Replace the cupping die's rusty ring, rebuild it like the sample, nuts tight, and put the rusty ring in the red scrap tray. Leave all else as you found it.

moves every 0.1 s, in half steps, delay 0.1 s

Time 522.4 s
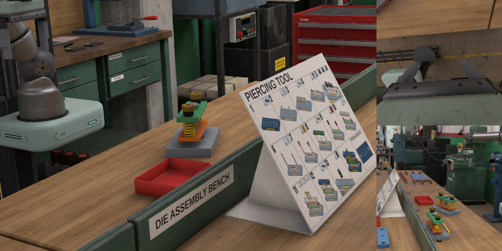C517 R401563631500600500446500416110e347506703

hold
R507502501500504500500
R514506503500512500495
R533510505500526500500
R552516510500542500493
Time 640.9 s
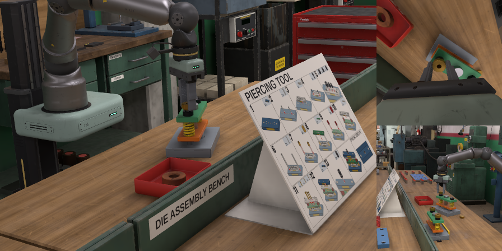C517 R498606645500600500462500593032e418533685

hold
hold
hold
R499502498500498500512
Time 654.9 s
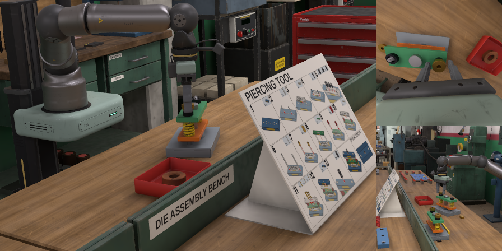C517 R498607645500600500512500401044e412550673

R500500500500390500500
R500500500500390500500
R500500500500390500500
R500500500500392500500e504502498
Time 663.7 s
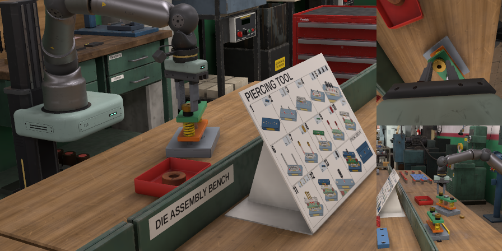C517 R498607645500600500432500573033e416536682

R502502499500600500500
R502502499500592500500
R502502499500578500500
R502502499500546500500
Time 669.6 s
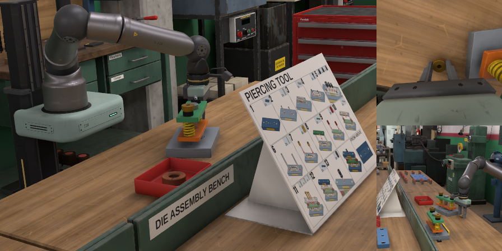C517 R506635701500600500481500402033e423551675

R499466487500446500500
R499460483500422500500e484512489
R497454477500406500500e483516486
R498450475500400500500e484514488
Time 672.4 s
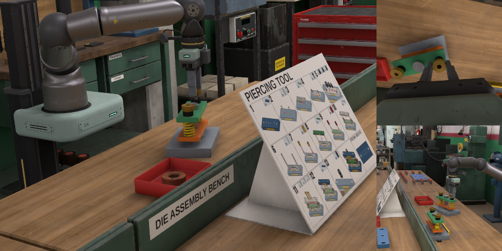C517 R503605675500600500533500595033e413555671

hold
hold
R498502501500502500500
R498502501500508500500
R498502501500536500500
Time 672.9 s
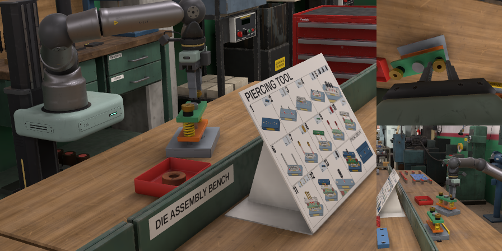C517 R503606675500600500533500594033e413556670

R500504500500568500500e500488504
R498504501500590500500
R498504501500604500500
R498504501501608502500
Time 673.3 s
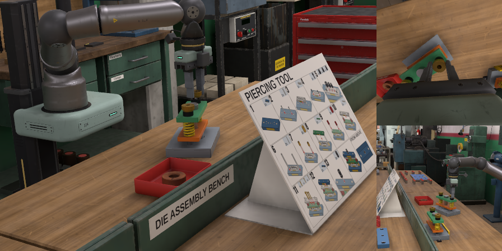C517 R503606675500600500571500570033e413553672

R498504501501610502500
R498504501500610500500e499474513
R498504501500608500500
R498502501501608502500
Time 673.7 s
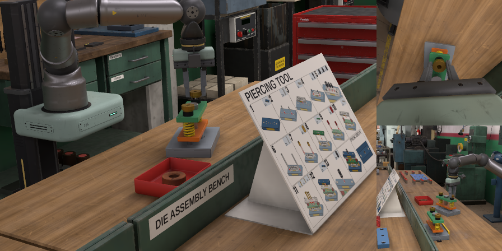C517 R503606675500600500600500495033e412546675

R498502501501610502500
R498502501500610500500
R498502501500608500500
R498502501501608502500
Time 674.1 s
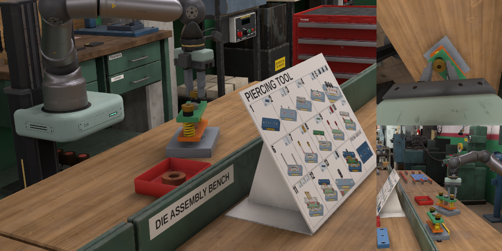C517 R503606675500600500564500423032e413538680

R498502501501608502500
R498502501500608500500
R498502501500608500500
R498502501501610502500
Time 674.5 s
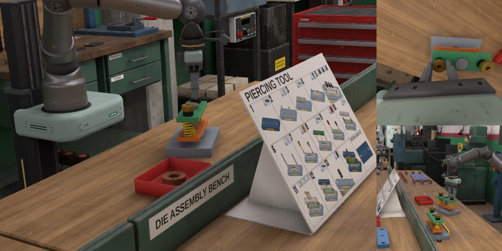C517 R503606675500600500487500401032e414531685

R498502501501608502500
R498502501500608500500
R498502501500608500500
R498502501502608499500
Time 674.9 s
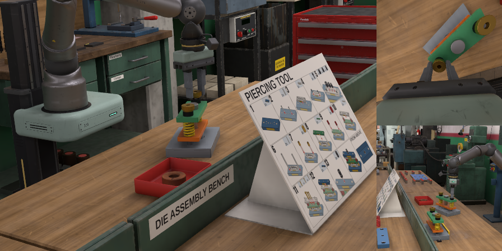C517 R503606675500600500418500442032e417525692

R498502501502608499500
R498502501500608500500e507492512
R498502501500608500500e500502500
R498502501500610500500e498504495
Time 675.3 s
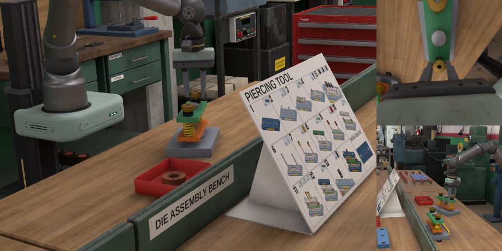C517 R503606675500600500402500521032e419521697

R498502501500606500500e499504494
R498502501502596499500e502500499
R498502501500580500500
R498502501500548500500
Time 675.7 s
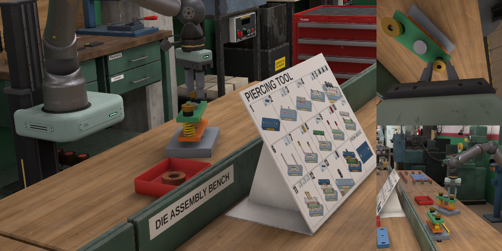C517 R503606675500600500446500584032e419521696

hold
R498502501501502502500
hold
hold
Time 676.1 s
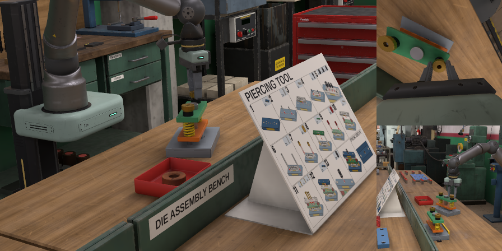C517 R503606675500600500466500594032e419520698

R500500500500500500500
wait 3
R500500500500498500511
R498502501500490500500
R498502501500462500500
R500502500500432500500
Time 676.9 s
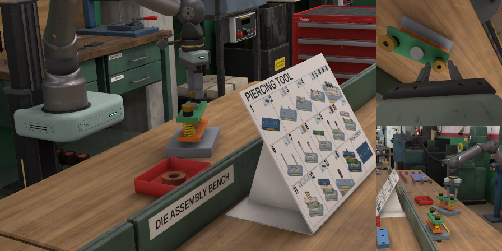C517 R503606675500600500463500593043e419520697

R500500500500410500500
R500500500500396500500
R500500500500392500500
R502500499500392500500
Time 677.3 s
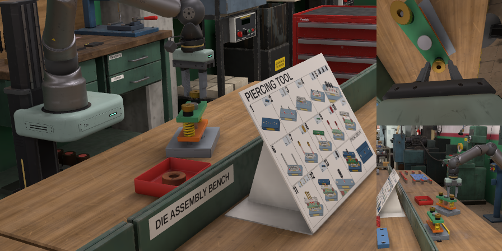C517 R503606675500600500414500551043e417525692

R500500500500390500500
R500500500500390500500
R500500500500392500500
R500500500500392500500
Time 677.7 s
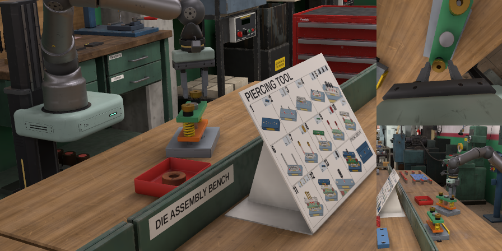C517 R503606675500600500405500470043e414532685

R500500500500392500500
R501500502500392500500
R500502500500390500500
R500502500500390500500
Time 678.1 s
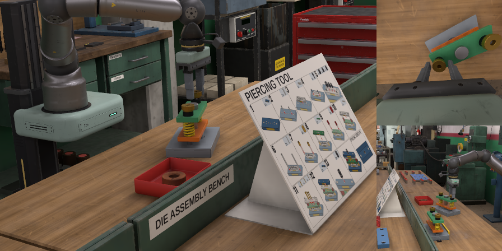C517 R503606675500600500458501409043e413539679

R500500500500392500500
R500500500500392500500
R500500500500390500500e500538480
R500500500500390500500
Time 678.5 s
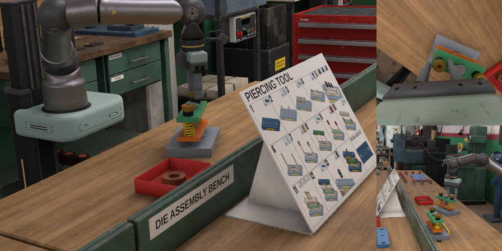C517 R503606675500600501539501408043e412546675

R500500500499392498500
R500500500499392498500
R500500500500392500500e501508497
R500500500500392500500
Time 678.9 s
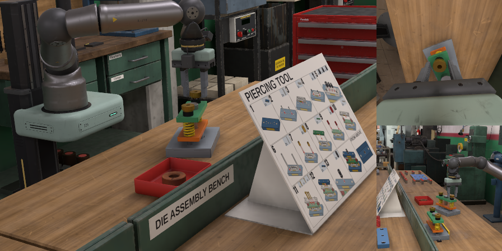C517 R503606675500600500595500468043e412553671

R501498502500390500500e500500500
R500500500500392500500e501494502
R500500500499402498500
R500500500500420500476e497492503
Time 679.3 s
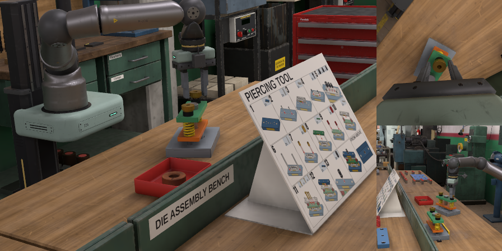C517 R503606675500600500588500548043e413553672

R499500498500456500500
R501500502500494500500
R500500500500534500500
R500500500500568500500
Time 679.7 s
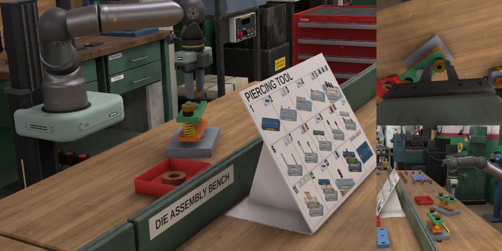C517 R503606675500600500565500576032e413552672

R500500500500592500500
R500500500500604500500
R500500500500608500500
R500500500500610500500
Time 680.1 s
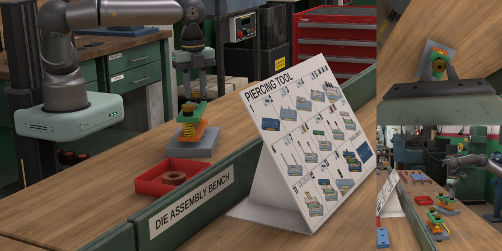C517 R503606675500600500598500521032e412546675

R499500498500608500500
R497500499501610502500
R497500499501610502500
R497500499499610503500
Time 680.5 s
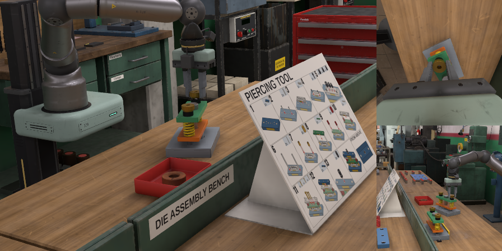C517 R503606675501600500581500442032e413539679

R498500501499608503500
R498500501501608502500
R498500501501608502500
R498500501501610502500
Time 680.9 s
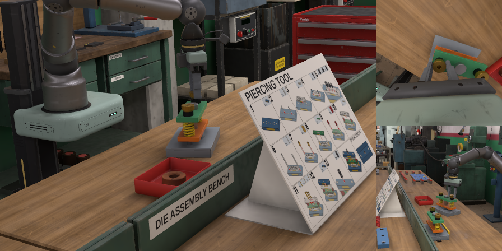C517 R503607675501600500511500401032e415531685

R498500501501610502500
R498500501501608502500
R498500501500608500500
R498500501500608500500
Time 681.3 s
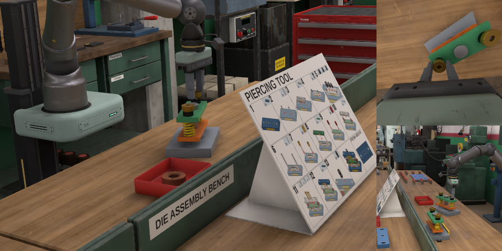C517 R503607675500600500433500426032e417525692

R498500501500608500500e509484520
R498500501500610500500e501494508
R499500503502610499500e499498503
R499500503500608500500e498500501
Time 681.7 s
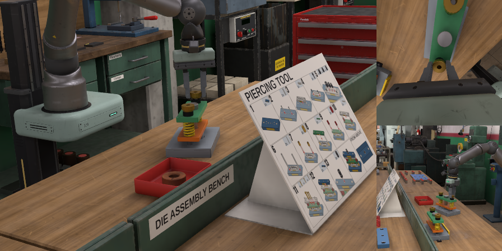C517 R503607675500600500400500500032e419521696

R499500503500608500500e498502496
R499500503502608499500e497502497
R499500503500598500500e500500500
R501500502500580500500
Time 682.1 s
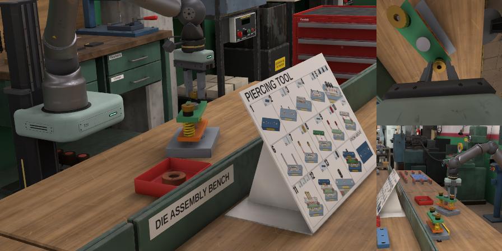C517 R503607675500600500433500574032e419522696

R501500502500548500500
hold
hold
hold
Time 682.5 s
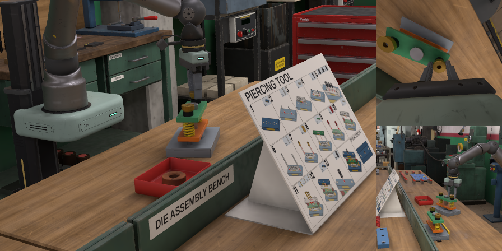C517 R503607675500600500466500594032e419521697

hold
R500500500500498500512
R500500500500490500500
R500500500500462500500
R500500500500432500500
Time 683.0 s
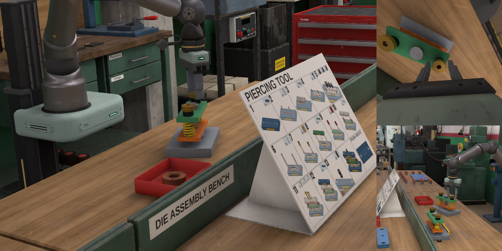C517 R503607675500600500463500593044e419521697

R500500500500410500500
R500500500500396500500
R497500499500392500500
R500500500500392500500
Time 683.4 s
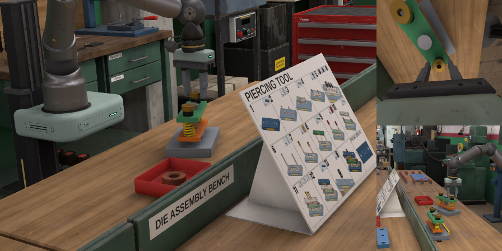C517 R503607675500600500414500551044e417525691

R500500500500390500500
R500500500500390500500
R500500500500392500500
R500502500501392502500
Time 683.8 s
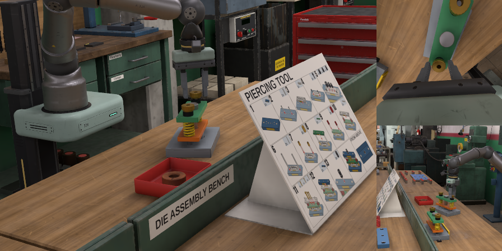C517 R503606675500600500405500470044e414532684

R500502500501392502500
R500500500500392500500
R500500500499392498500
R500500500500390500500
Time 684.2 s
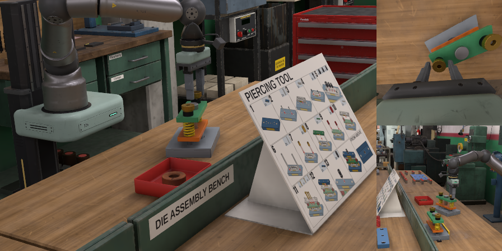C517 R503607675500600500458500409044e413539679

R500500500500390500500
R501500502500390500500
R500500500500392500500e501536482
R500502500500392500500
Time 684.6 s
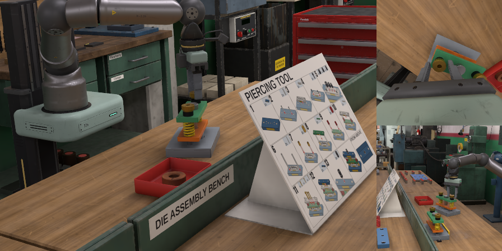C517 R503606675500600500540500408044e412546675

R500502500500392500500
R500500500500392500500
R500500500500390500500e501506497
R500500500500390500500
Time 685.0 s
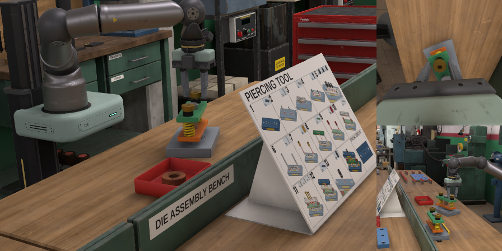C517 R503607675500600500594500467044e413553672

R500498500499390498500e500496500
R500502500500392500500
R500500500500402500500
R502500499500420500476e500492504
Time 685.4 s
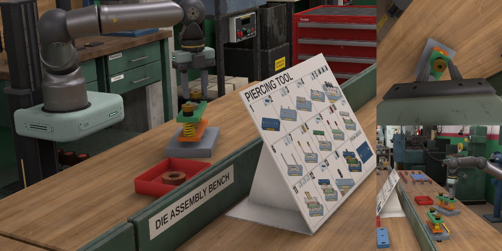C517 R503606675500600500588500548044e413554671

R500500500500456500500
R498498501500494500500
R498500501500534500500
R498500501500568500500
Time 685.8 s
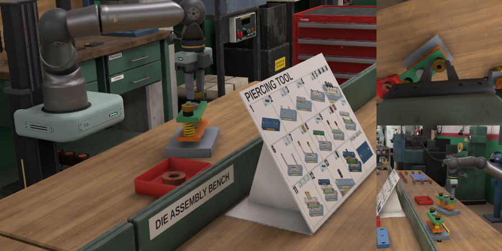C517 R503607675500600500565500576032e413553672

R498500501500592500500
R498500501500606500500
R498500501500610500500
R498500501500612500500
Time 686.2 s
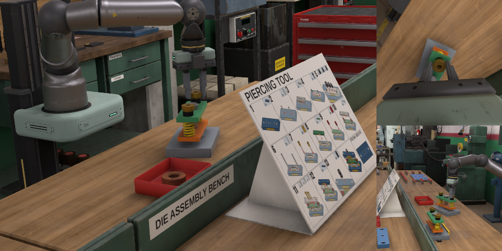C517 R503607675500600500598500522032e413547675

R498500501500612500500
R498500501500610500500
R498500501500610500500
R498500501500612500500
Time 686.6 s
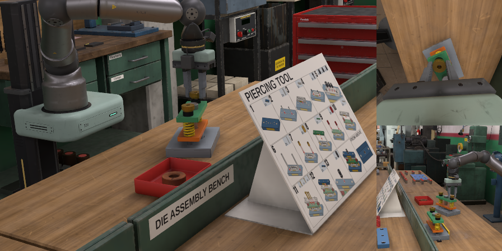C517 R503607675500600500582500442032e413539679

R498500501500612500500
R498500501500612500500
R498500501501610502500
R498500501501610502500
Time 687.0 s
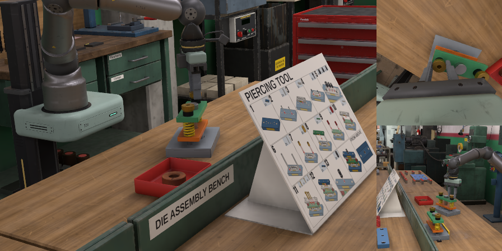C517 R503607675500600500511500401032e414531685

R498500501500612500500
R498500501500610500500
R498500501501610502500
R498500501501610502500
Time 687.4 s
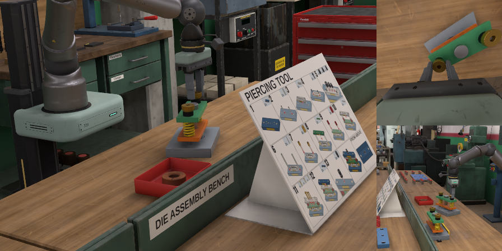C517 R503607675500600500434500425032e417525692

R498500501500610500500e510484522
R498500501500610500500e503494507
R498500501500610500500e501498502
R498500501500610500500e501498502
